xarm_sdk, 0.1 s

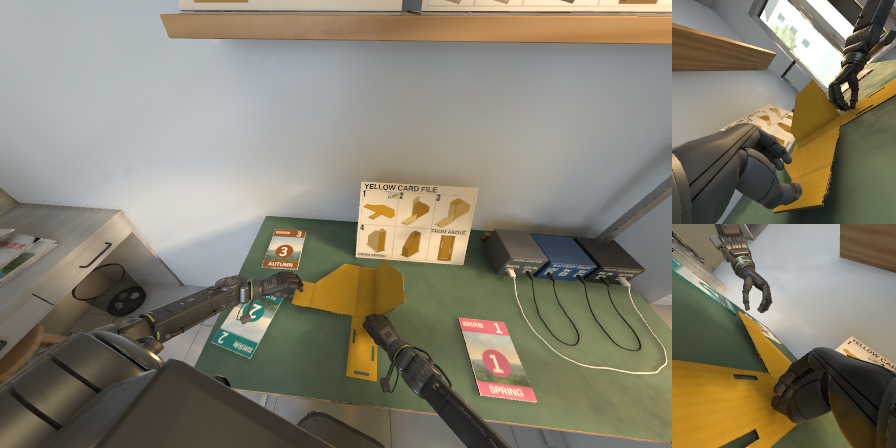R 413 39 17, 30 40 -86, 53 68 50, 2, tips 13 34 103, 18 48 105, 3 49 105, -10 49 102, -23 51 92. L 419 290 64, 38 -43 -82, -55 61 -58, 24, tips 12 -21 105, 18 -57 105, 3 -58 105, -10 -58 102, -23 -60 92. Base. Head 22 44. Camera 128 32 734, 66 27 -70, 37 -93 0
right.set_servo_cartesian([412.9, 39.1, 16.7, 149.9, -0.3, 142.2])
right.set_gripper_position(21)
right.move_thumb(13.2, 33.9, 103.3)
right.move_index(17.7, 48.1, 104.8)
right.move_middle(3.3, 48.8, 105.2)
right.move_ring(-10.3, 49.3, 102.2)
right.move_little(-22.8, 50.7, 91.9)
left.set_servo_cartesian([419.0, 289.6, 63.9, -144.9, 0.0, -138.1])
left.set_gripper_position(257)
left.move_thumb(12.5, -20.6, 104.6)
left.move_index(17.6, -57.4, 105.3)
left.move_middle(3.4, -57.7, 105.1)
left.move_ring(-10.4, -58.1, 102.2)
left.move_little(-23.0, -60.0, 92.0)
base.move(0.0, 0.0, 0.0)
head.move(21.9, 44.4)

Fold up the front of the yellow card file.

right.set_servo_cartesian([411.2, 39.7, 11.0, 150.1, -0.2, 142.1])
right.set_gripper_position(57)
right.move_thumb(13.1, 30.4, 104.4)
right.move_index(17.7, 48.3, 104.9)
right.move_middle(3.3, 48.9, 105.7)
right.move_ring(-10.3, 49.9, 102.2)
right.move_little(-22.7, 51.1, 91.9)
left.set_servo_cartesian([420.8, 301.2, 45.1, -145.1, 0.0, -137.9])
left.move_thumb(12.5, -20.4, 104.6)
left.move_index(17.5, -57.5, 105.3)
left.move_middle(3.5, -57.0, 105.3)
left.move_ring(-10.4, -57.7, 102.3)
left.move_little(-22.9, -59.8, 92.0)
base.move(0.0, 0.1, 0.0)
